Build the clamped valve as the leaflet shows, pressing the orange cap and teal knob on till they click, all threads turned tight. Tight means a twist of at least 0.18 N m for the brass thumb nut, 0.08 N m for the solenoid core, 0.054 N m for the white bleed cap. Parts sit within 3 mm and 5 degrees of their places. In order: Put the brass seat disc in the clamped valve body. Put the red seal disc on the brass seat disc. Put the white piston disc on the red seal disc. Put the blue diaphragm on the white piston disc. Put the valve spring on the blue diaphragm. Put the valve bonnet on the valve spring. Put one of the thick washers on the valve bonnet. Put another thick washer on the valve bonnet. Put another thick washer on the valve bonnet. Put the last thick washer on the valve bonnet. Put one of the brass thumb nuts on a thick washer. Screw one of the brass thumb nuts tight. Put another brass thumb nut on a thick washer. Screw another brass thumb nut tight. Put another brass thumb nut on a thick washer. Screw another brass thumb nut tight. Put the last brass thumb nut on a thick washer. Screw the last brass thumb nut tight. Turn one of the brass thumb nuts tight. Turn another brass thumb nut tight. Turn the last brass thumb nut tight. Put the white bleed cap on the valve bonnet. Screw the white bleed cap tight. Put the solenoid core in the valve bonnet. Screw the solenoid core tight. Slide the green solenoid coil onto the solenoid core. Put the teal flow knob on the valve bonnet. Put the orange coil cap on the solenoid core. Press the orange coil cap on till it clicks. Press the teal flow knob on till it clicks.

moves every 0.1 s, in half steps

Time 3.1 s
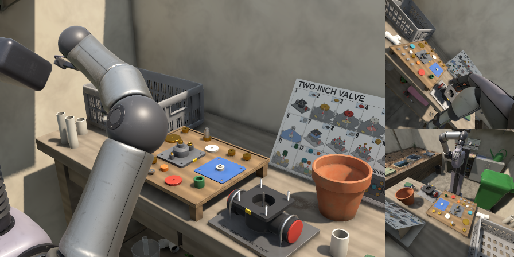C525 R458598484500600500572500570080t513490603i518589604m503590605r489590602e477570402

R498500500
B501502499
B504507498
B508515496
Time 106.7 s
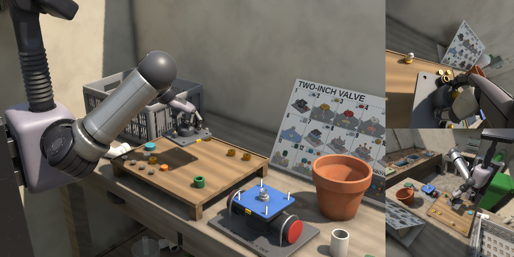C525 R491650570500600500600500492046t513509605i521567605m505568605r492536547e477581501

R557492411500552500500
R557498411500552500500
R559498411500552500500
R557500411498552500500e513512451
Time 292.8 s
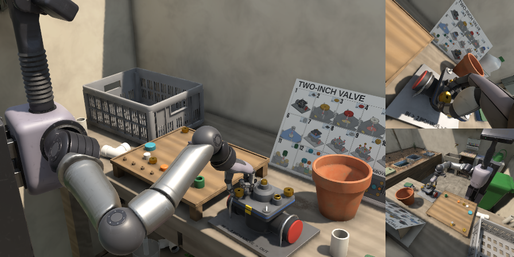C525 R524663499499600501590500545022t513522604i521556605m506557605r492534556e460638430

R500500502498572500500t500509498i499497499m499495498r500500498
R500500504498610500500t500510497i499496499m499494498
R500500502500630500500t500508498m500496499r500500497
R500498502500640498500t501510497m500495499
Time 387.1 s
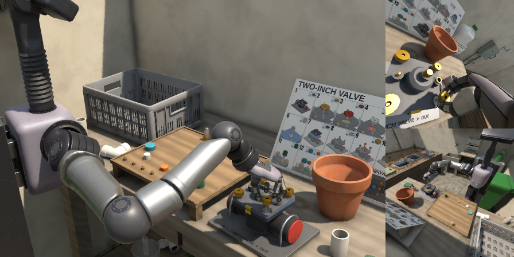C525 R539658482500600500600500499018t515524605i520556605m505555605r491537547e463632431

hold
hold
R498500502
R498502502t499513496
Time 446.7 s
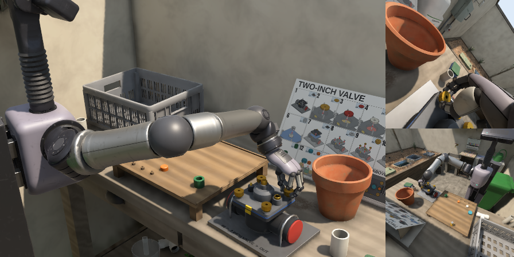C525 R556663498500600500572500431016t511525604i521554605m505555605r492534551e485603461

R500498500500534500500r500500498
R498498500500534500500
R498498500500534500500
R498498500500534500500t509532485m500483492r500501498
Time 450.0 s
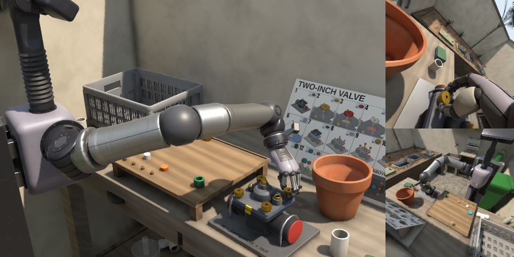C525 R556663498500600500533500406025t511521604i519559605m507558605r491536547e489603474

Ri500501500
Ri500498500
R498498500500480500500i500497500
R498496500500452500500
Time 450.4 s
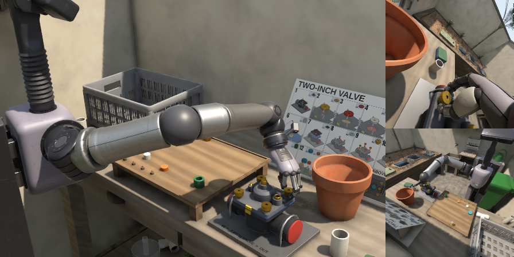C525 R556663498500600500537500407027t511519604i519558605m507559605r491536547e489603474

R498496500500424500500m500500499
R496496500500408500500
R496498502500418500500t501499500i500501500m499500500r500499504
Ri501502500
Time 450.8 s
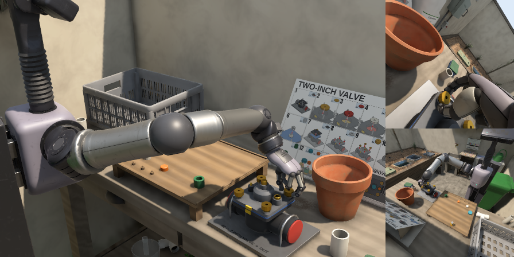C525 R556662498499600500573500432027t512519604i519558605m507559605r491536549e485603463

Rt501500500m498501501r500499504
R498498504500490500500r501499504
Rr501499504
Rr500499504
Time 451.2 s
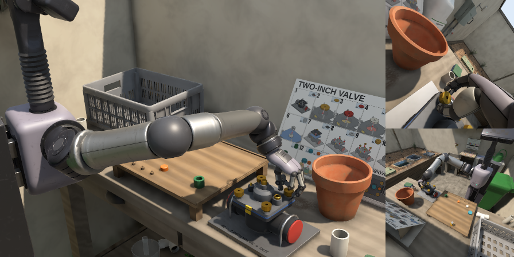C525 R556662498499600500578500437028t512519604i520559605m505560605r492534554e484603460

hold
Rr500500501
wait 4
R498498500
hold
R498498498
hold
hold
hold
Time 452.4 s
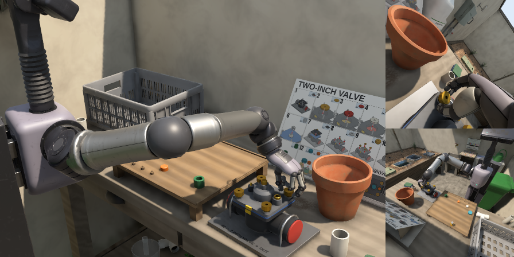C525 R556663497499600500578500437028t512519604i520559605m505560605r492534555e484603460

hold
R498500500
hold
hold
hold
R498498500
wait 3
Rt500504500i500496500m500495500
hold
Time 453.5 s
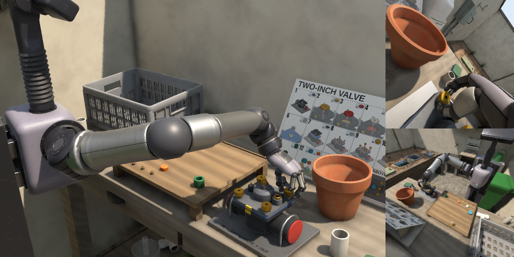C525 R556663497499600500578500437024t512520604i520558605m505558605r492534555e484603459

Rt500504500i500496500m500495500
Rt500499500i500495500m500495500
Ri500501500m500495500
Rt501507498i500497499m500497498
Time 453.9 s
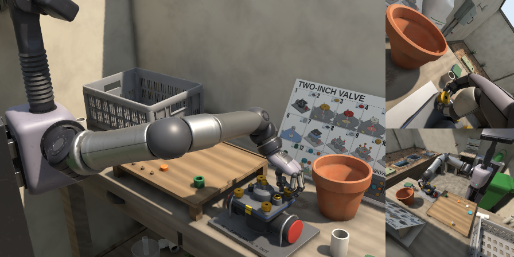C525 R556663497499600500578500437022t512520604i520556605m505553606r492534555e484603459

Rt502522494i499492497m500492496r500500498
Rt503526491i498488496m499490495
R498498502500506498500r500500497
R498498502500516498500i498488496m499489495
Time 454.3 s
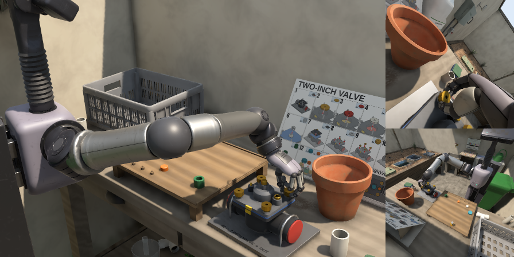C525 R556663497500600500577500436017t512524604i520555605m504553605r492534553e484603460

R498498502500526500500t503523492r500500498
R498498500500532500500r500500498
R498498500500534500500t504526490i498486496m500487495r500500498
R498498500500534500500t506529488i498485495m500486494r500500498
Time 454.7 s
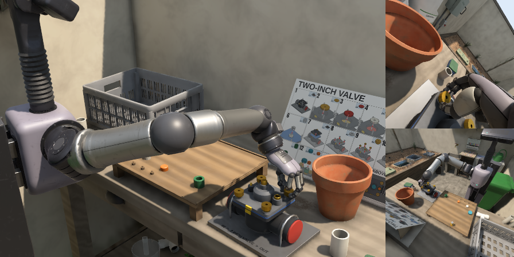C525 R556663497500600500566500425017t509524604i520554605m504553605r492534550e485602463

R498498500500534500500t507532485i497483494m500484492r500500498
R498498500500534500500t508532485r500501498
R498498502500534500500t509532485r500501498
R498498502500534500500t510532485
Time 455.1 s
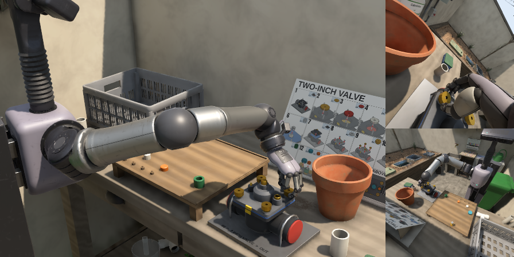C525 R556663497500600500551500414016t507524603i520553605m505553605r492535548e487602468

R496498502500534500500
R496498500500536500500t513532485r500501499
R496498500498530500500
Rt515532485
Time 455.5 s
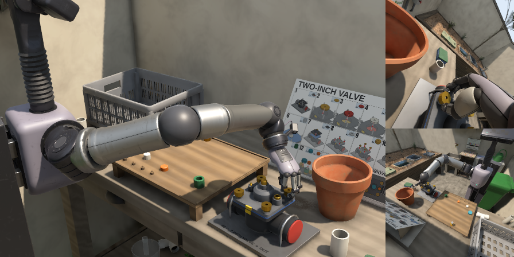C525 R556663497500600500536500407015t505525603i520553605m505553605r492536547e489603473

R496496502500510500500
Rt516532485
hold
Rt517532484i497484493
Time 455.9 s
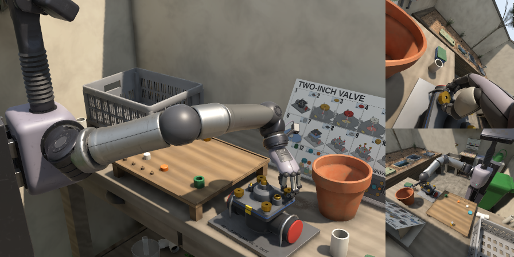C525 R556663497500600500534500406015t506525603i520553605m505553605r492536547e489603474

hold
Rt518532484
hold
hold
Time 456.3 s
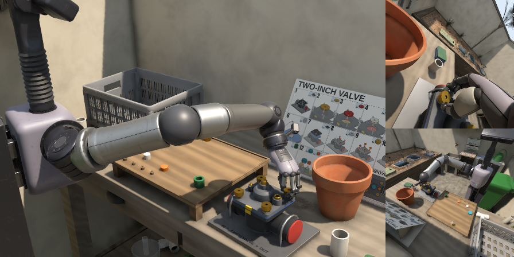C525 R555663497500600500534500406015t508525603i521554605m505553605r492536547e489603473

hold
Rt510517495i498491497m499492497
Rt499500500i500499500m500500501
Rt500499500i500501500m500502500
Rt500498500i500503500m501503500
Rt502497500i500504500m500504499
